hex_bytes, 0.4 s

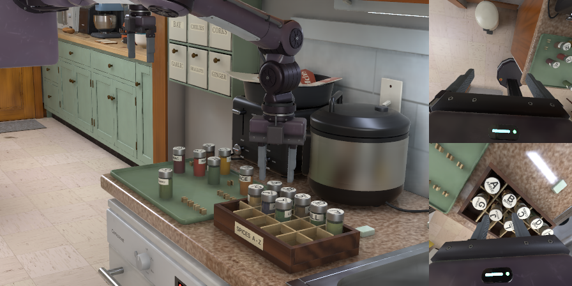R 135 399 1269, 0 100 0, 97 -1 -24, 47. L -217 235 1909, 0 100 0, 56 0 -83, 110. Base. Camera 527, 0 25 97, 100 -1 0

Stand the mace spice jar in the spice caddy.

BE860A7FE80280C8019188077FA804800800800000800800800
